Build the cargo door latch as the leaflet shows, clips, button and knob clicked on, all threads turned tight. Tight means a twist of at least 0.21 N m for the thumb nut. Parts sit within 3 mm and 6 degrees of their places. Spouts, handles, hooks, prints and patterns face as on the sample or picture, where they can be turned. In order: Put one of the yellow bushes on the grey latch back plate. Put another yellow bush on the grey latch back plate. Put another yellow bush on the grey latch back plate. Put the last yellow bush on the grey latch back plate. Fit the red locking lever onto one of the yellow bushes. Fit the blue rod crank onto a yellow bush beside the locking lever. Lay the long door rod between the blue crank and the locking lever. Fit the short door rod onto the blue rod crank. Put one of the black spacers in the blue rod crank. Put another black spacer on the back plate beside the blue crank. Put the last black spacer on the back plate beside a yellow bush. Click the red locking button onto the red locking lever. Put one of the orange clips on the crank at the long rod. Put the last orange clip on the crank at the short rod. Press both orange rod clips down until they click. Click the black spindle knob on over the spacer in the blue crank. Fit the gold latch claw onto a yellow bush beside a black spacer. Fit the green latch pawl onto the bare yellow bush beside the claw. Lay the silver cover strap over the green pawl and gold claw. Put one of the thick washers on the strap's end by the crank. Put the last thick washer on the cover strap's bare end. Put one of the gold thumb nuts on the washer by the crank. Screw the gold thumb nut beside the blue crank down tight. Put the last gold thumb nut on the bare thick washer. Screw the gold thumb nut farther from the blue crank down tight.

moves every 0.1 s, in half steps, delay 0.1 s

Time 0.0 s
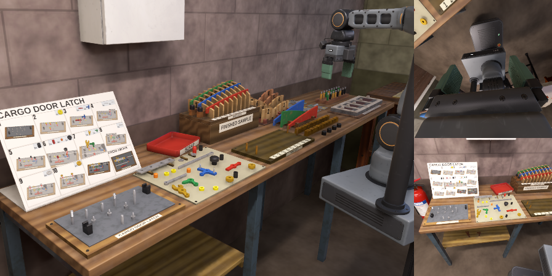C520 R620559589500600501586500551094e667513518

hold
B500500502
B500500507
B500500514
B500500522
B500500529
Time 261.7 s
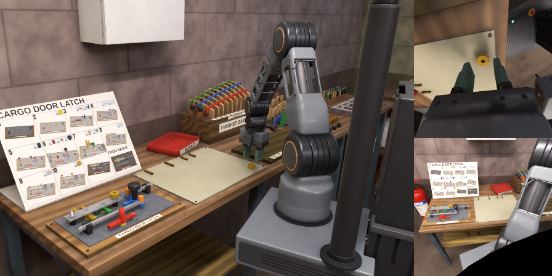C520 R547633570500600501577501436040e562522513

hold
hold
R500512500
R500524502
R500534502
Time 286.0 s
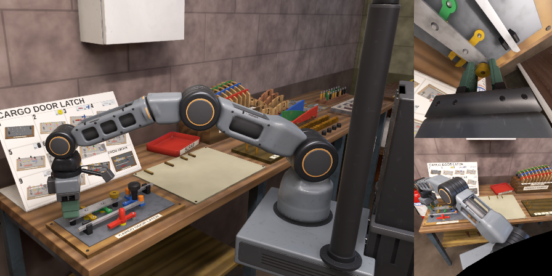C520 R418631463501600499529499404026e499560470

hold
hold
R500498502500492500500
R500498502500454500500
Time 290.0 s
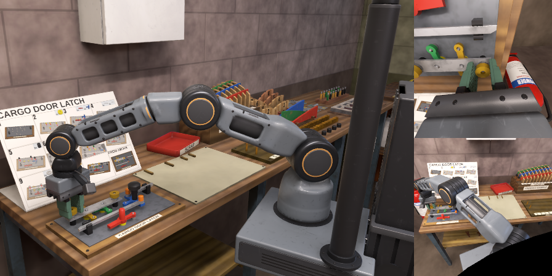C520 R418631463500600499448500415027e499559470

R500500500500590500500
R500500500500610500500
R500500500500616500500
R500500500500618498500
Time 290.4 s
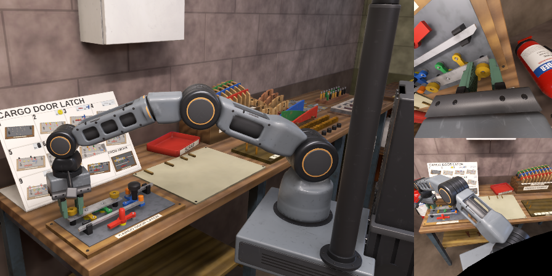C520 R418631463500600499408499461027e500559470

R500500500500618498500
R500500500500618498500
R498500500500616498500
R498500500502616498500
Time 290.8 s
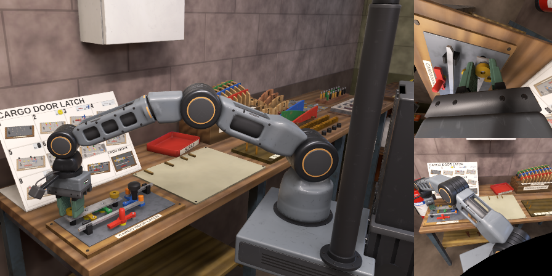C520 R418631463499600499410499543027e500559470

R498500500502616500500
R498500500500618500500
R498500500500616500500
R498500500502616500500
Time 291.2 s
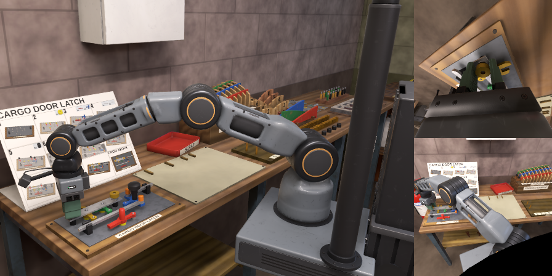C520 R418631463500600500472500596027e499559470

R498500500502616500500
R498500500502616500500
R498500502502616500500
R500500502502618500500
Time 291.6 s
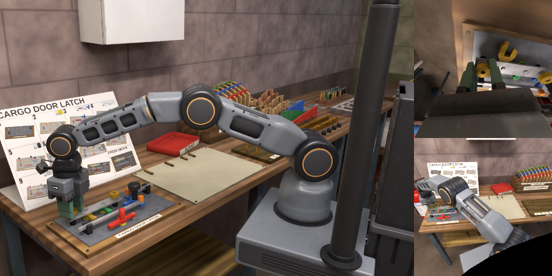C520 R418631463500600500552500586027e499559470

R500500502502616498500
R500500502502616498500
R500500500502616498500
R500500500502618498500
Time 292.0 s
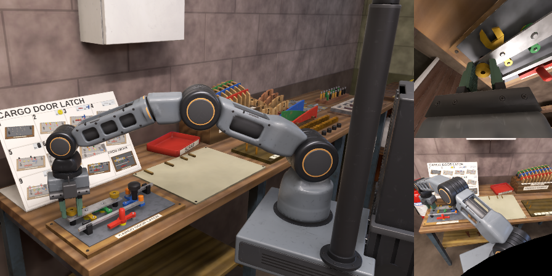C520 R418631463500600500598500519027e499560470

R500500500500616498500
R500500500500616500500
R500500500500618500500
R500500500500618498500
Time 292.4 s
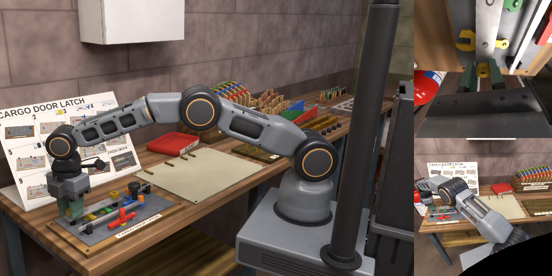C520 R418632463500600500580500440027e499560470

R500500500500608498500
R500500500500568500500
R500500500500528500500
hold
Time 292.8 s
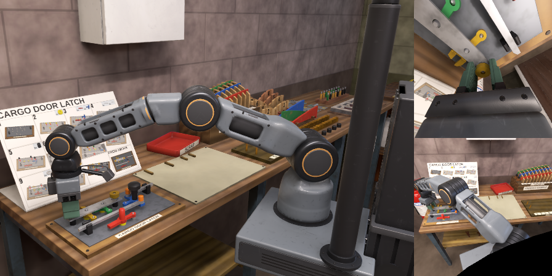C520 R418632463501600500530499405027e499560470

hold
R500500500500500500510
R500500500500500500506
hold
hold
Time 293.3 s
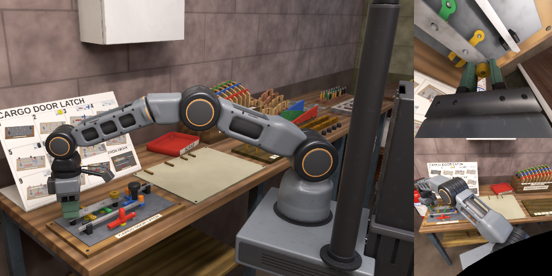C520 R418632463501600499529499404033e499560470

R500500500500492500500
R500500502500452500500
R500500502500410500500
R500500500500388500500
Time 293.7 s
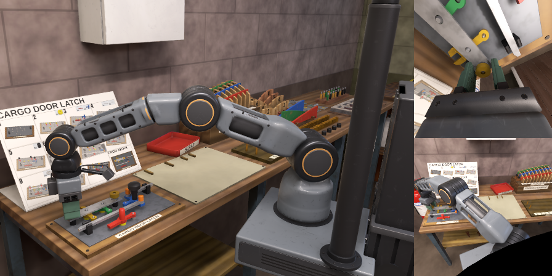C520 R418632463501600500558499418033e499560470

R500498500500384500500
R500498500498384500500
R500500500498384500500
R500500500498384500500
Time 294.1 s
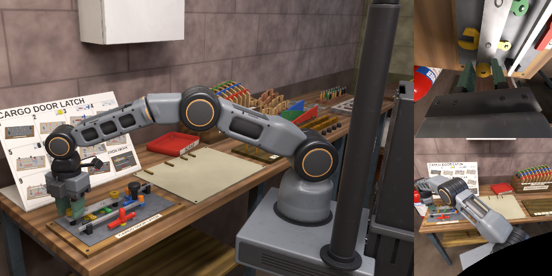C520 R418632463501600500599499488033e499560470

R500500500500384500500
R500500500500382500500
R500500500500382500500
R500500500498386500500
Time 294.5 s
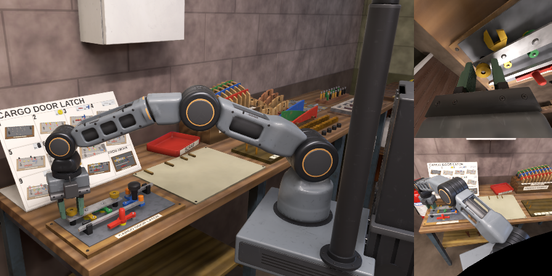C520 R418632463500600501576499565033e499560470

R500500500498384500500
R500500502498384500500
R500500500500382500500
R500500500500384500500
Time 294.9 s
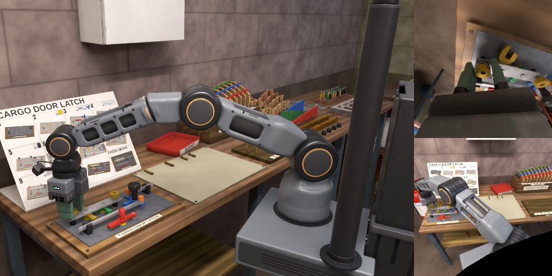C520 R418632463500600500502500600033e499559470

R500500500500384500500
R500500500498384500500
R500500500498384500500
R500500500498382500500
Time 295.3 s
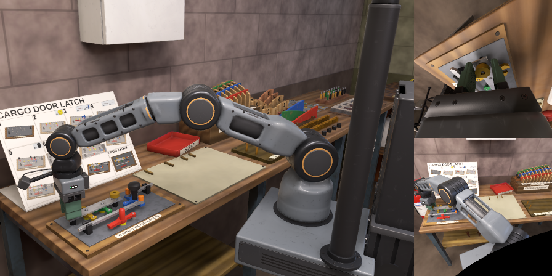C520 R418632463500600500427500568033e499559470

R502500500500384500500
R502500500500384502500
R500498500500384502500
R500498500498384500500
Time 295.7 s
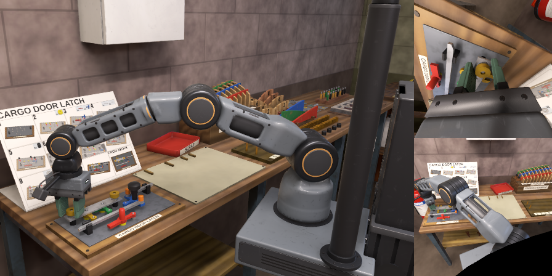C520 R418631463499600499400499492033e500559470

R500500500500384500500
R500500500500384500500
R500500500500392500500
R500500500500432500500
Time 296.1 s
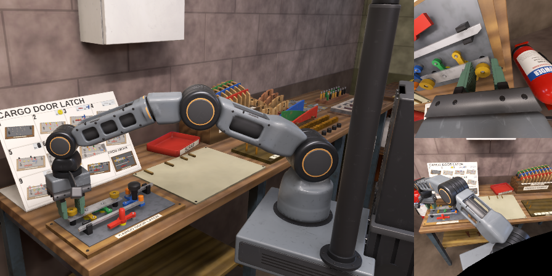C520 R418631463500600499438500422033e499560470

R500500502500472500500
hold
R500500500500500500467
hold
hold
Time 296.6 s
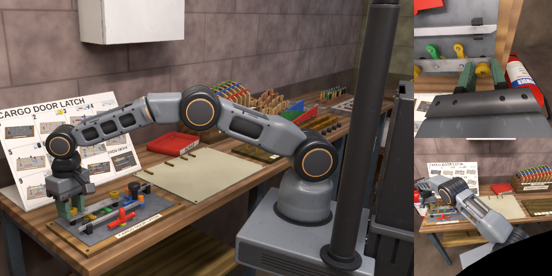C520 R418631463500600500448500415033e499560470

hold
hold
R500500500
R500500500498508500500
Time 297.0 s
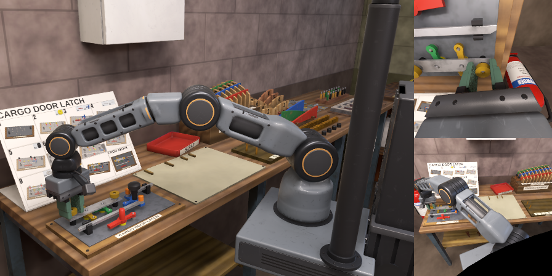C520 R418631463500600500448500415027e499560470

R500500500500544500500
R500500500500582500500
R500500500500602500500
R500500500500606500500
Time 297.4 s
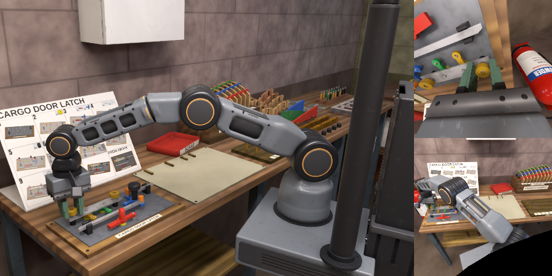C520 R418632463500600499414500449027e499560470

R500500500502610500500
R500500500502610500500
R500500500502608500500
R498500500500608500500
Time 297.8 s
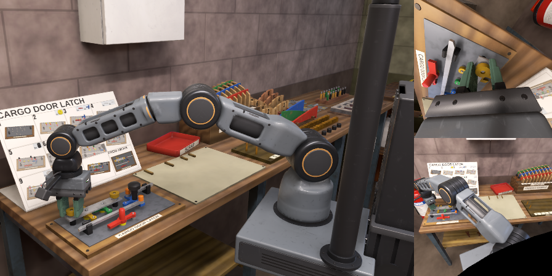C520 R418632463499600499403500524027e500559470

R498500500500608500500
R498500500500608500500
R498500500502610500500
R498500500502608498500
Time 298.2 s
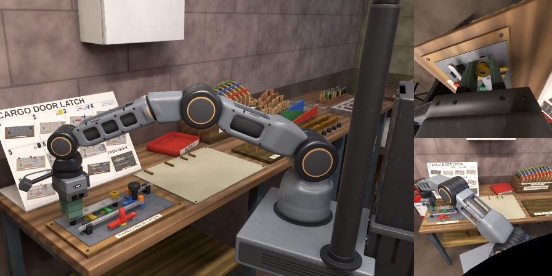C520 R418632463499600500448500586027e500559470

R498500500500608500500
R498500500500608500500
R498500500502608500500
R498500500502608500500
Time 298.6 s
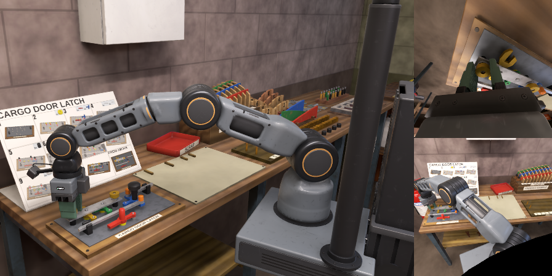C520 R418632463500600500523500597027e499559470

R498500500502608500500
R498500502502608500500
R500500502502608500500
R500500502502610498500
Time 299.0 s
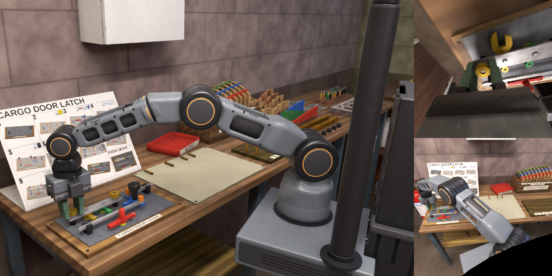C520 R418632463500600500585500553027e499559470

R500500502502608498500
R500500500502608498500
R500500500502610498500
R500500500500608498500
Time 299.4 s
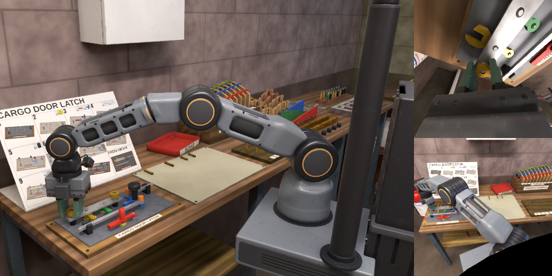C520 R418632463500600501598500478027e499560470

R500500500500608500500
R500500500500602500500
R500500500500566500500
hold
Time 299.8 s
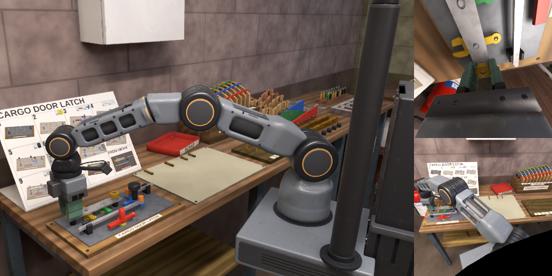C520 R418632463501600500564500423027e499560470

hold
hold
R500500502500502500510
R500500502500502500506
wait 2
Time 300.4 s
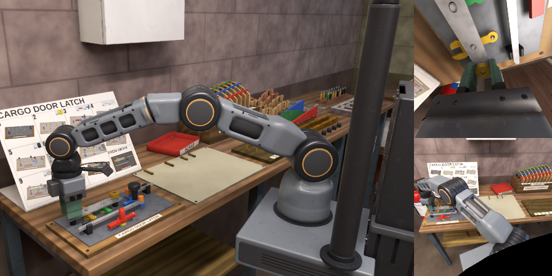C520 R418632463501600500563500422032e499560470

R500500500
hold
R500496500
R500486500
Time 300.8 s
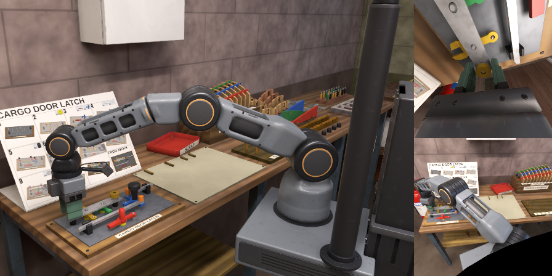C520 R418632463501600500562500422033e499560470

R500468500
R502448498
R505438497
R511436492
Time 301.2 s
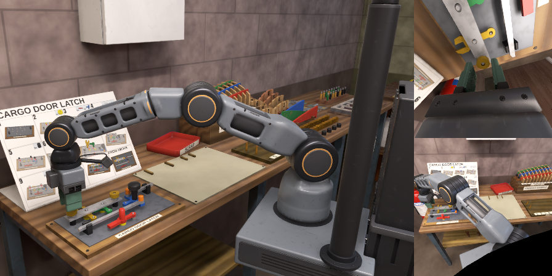C520 R418622463500600500562500422033e501556470

R518442484500500500537
R528448476
R537458469
R544466464
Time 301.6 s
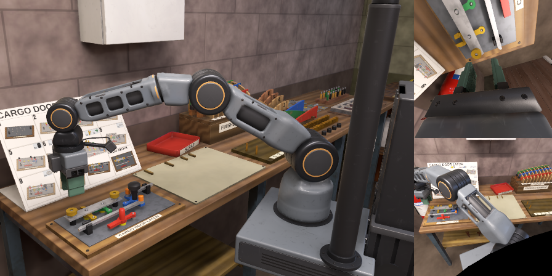C520 R424611458500600500562500422033e506547468

R553474457
R562480448500500500500
R565486445
R562488446
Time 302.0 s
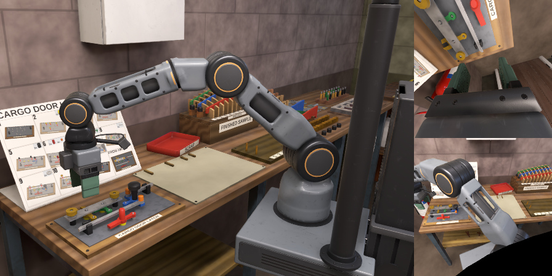C520 R436607448500600500562500422067e516536465

R551490457500500500500
R534492473
R518496486
R507500495500500500500
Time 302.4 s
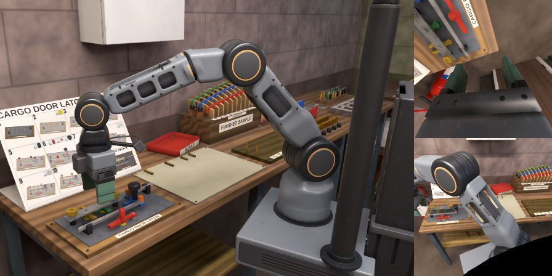C520 R444606441500600500562500422070e522531462

R502500498
hold
hold
hold
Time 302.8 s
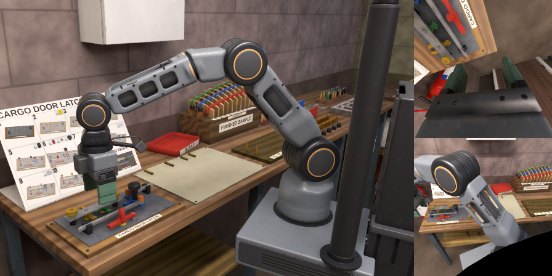C520 R444606441499600500562501422070e522531462

hold
hold
hold
hold
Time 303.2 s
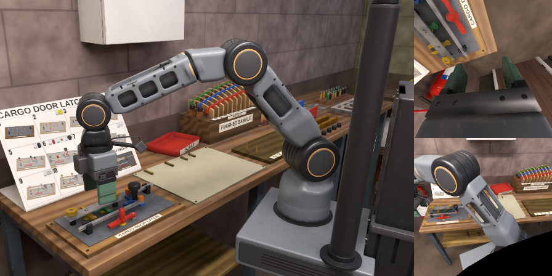C520 R444606441500600500562500422070e522531462

hold
hold
hold
hold
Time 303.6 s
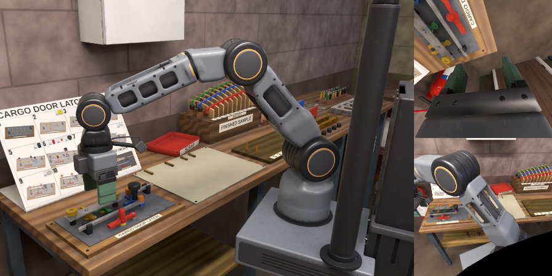C520 R444606441500600500562500422070e522531462

done
